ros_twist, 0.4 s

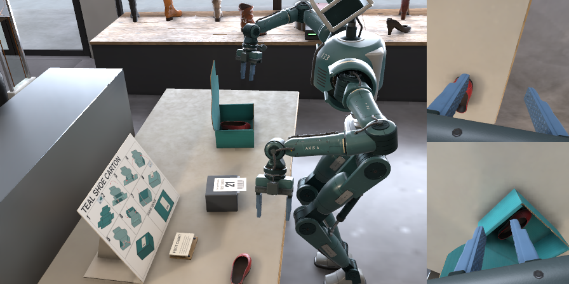R 441 -261 193, 11 22 -97, -87 49 1, 35. L 295 595 105, 3 35 -94, -99 13 2, 78. Base. Camera 257 1726 1060, 15 -84 -52, -99 -14 -7

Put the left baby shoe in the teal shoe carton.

right_twist: {linear: {x: 0.000, y: 0.000, z: 0.000}, angular: {x: 0.00, y: 0.00, z: 0.00}}
right_gripper: {position: 0.035}
left_twist: {linear: {x: 0.000, y: 0.000, z: 0.000}, angular: {x: 0.00, y: 0.00, z: 0.00}}
left_gripper: {position: 0.078}
cmd_vel: {linear: {x: 0.071, y: 0.147}, angular: {z: -0.080}}
